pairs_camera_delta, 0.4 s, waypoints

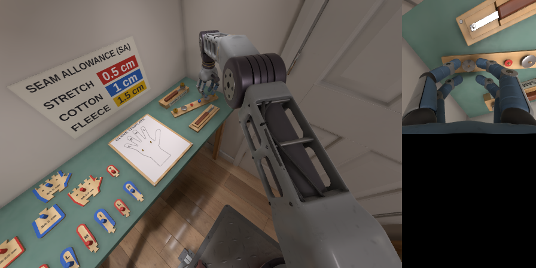R 36 -230 783, 0 58 81, -87 40 -29, 27, tips 18 -22 147, 18 21 146, -18 21 146, -18 -21 146. Camera 573, 0 -58 -82

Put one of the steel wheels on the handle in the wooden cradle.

position x=-3 y=+0 z=+9 rotation rx=+0.0 ry=-2.0 rz=-2.9 grip=+1 thumb thumb_x=+0 thumb_y=+0 thumb_z=+0 index index_x=+0 index_y=+1 index_z=+0 middle middle_x=+0 middle_y=+1 middle_z=+0 ring ring_x=+0 ring_y=-1 ring_z=+0
